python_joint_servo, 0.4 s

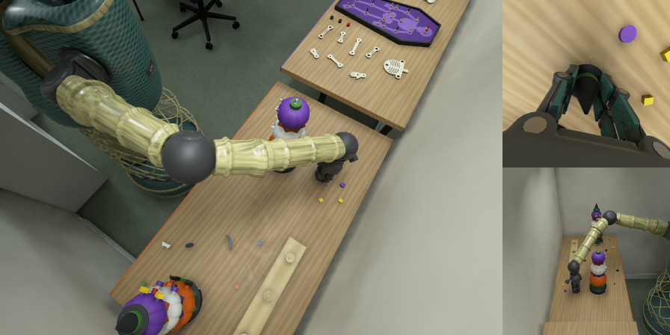R joints 109 28 45 72 -60 -63 -148, 917 -252 24, 0 0 -100, -4 -100 0, 34. Torso joints 503. Base. Camera 695 -649 947, -7 38 -92, 99 15 -1
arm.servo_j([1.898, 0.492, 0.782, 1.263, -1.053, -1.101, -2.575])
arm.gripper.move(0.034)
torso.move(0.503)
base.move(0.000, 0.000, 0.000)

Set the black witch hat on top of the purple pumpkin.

arm.servo_j([1.979, 0.509, 0.803, 1.275, -1.029, -1.184, -2.594])
arm.gripper.move(0.027)
torso.move(0.502)
